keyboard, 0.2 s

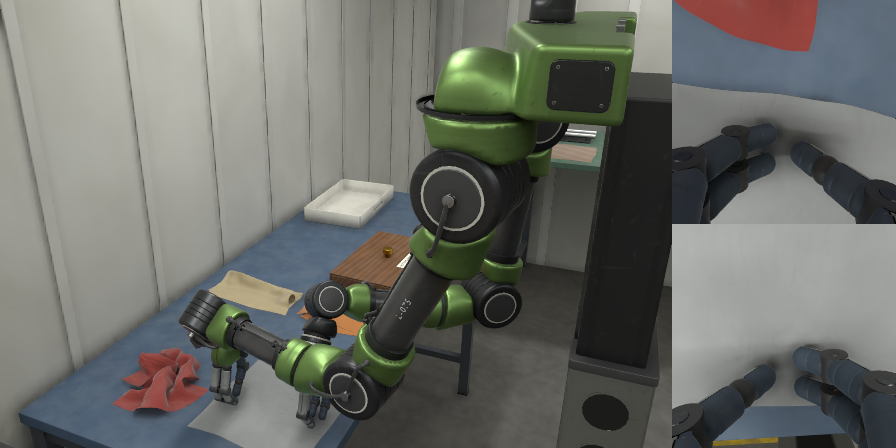R -53 813 995, 0 100 1, 39 -1 92, 12, tips 0 -15 145, 12 15 146, -12 14 146. L -224 814 1071, -1 100 -1, 39 1 92, 9, tips 0 13 144, 12 -13 146, -12 -13 146. Base. Camera 1690, 0 38 93, 100 1 0

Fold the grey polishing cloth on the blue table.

R> r1 z3 thumb 0 -1 0 L> r1 z7 thumb 0 1 0 middle 0 -1 0
